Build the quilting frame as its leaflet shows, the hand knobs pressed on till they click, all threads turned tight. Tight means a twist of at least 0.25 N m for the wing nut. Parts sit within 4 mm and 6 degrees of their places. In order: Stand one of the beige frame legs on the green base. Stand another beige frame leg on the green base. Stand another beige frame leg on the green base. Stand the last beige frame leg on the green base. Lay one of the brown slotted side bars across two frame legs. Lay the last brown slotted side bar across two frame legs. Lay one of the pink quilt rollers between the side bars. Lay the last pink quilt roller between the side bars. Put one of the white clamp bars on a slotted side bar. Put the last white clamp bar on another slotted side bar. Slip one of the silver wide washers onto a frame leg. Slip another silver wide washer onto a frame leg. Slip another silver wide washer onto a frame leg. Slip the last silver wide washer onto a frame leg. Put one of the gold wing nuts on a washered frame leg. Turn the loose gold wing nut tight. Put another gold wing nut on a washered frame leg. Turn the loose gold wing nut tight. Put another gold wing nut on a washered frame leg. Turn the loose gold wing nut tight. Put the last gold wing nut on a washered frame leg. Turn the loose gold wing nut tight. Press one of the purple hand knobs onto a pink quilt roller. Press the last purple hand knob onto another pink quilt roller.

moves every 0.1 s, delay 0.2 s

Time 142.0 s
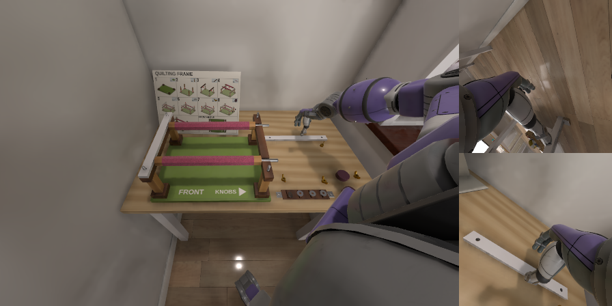C550 R585624393500600500500500600054t515512624i524581625m507581625r490540566e598533308 L496710137592540493533436569096t515512623i521394624m504394625r487393622e451601168 E460550

hold
hold
R500508500t500503500i500497500m499497500
R500516500t500505500i500495500m499495500
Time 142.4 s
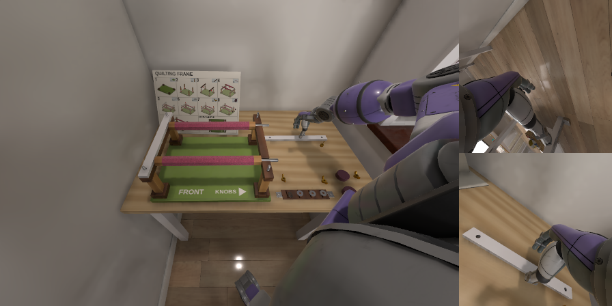C550 R585627393500600500500500600054t515512624i524581625m507581625r490540566e596534310 L496710137592540493533436569096t515512623i521394624m504394625r487393622e451601168 E460550

R500521500t500505500i500495500m500495500
R500520500t500504500i500495500m500495500e489508509
R500516500t500504500i500495500m500495500e493509505 Le499500499
R500510500t500504500i500496500m500496500e495506502
